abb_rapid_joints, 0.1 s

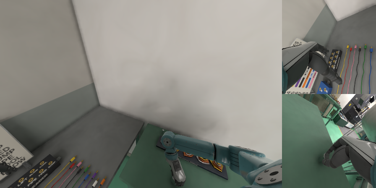R joints 16 49 -44 105 73 -104 -128, 220 -294 46, 0 0 -100, -98 18 0, 12, tips 15 27 124, 16 65 125, 6 43 65. L joints 110 82 -122 129 50 -55 61, 408 341 257, 0 0 -100, -100 0 0, 96, tips 15 12 123, 21 -106 124, 4 -106 125. Torso joints 468. Base. Head -25 30. Camera 108 -38 690, 79 -36 -50, -42 -91 0
T_ROB_R: MoveAbsJ [16.2,49.3,-44.4,104.7,73.4,-104.0,-128.4], vmax, fine, tool0;
T_ROB_R: g_MoveTo 11.6;
T_ROB_R: Set_thumb [14.9,27.4,123.9];
T_ROB_R: Set_index [15.9,64.6,125.4];
T_ROB_R: Set_middle [6.3,43.5,64.7];
T_ROB_L: MoveAbsJ [110.4,82.2,-122.2,129.3,50.5,-55.2,60.7], vmax, fine, tool0;
T_ROB_L: g_MoveTo 96.0;
T_ROB_L: Set_thumb [15.2,12.0,123.1];
T_ROB_L: Set_index [21.2,-105.7,124.2];
T_ROB_L: Set_middle [4.1,-106.2,125.3];
Set_torso [468.2];
Set_base [0.0,0.0,0.0];
Set_head [-24.9,30.0];

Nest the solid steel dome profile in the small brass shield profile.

T_ROB_R: MoveAbsJ [15.5,51.4,-41.7,107.8,76.3,-104.9,-125.3], vmax, fine, tool0;
T_ROB_R: g_MoveTo 0.0;
T_ROB_R: Set_thumb [16.1,41.9,120.2];
T_ROB_R: Set_index [18.0,48.5,120.3];
T_ROB_R: Set_middle [6.3,44.4,63.2];
T_ROB_L: MoveAbsJ [110.5,82.2,-122.2,129.4,50.6,-55.4,60.7], vmax, fine, tool0;
Set_base [-0.1,0.1,0.0];
Set_head [-24.8,30.1];
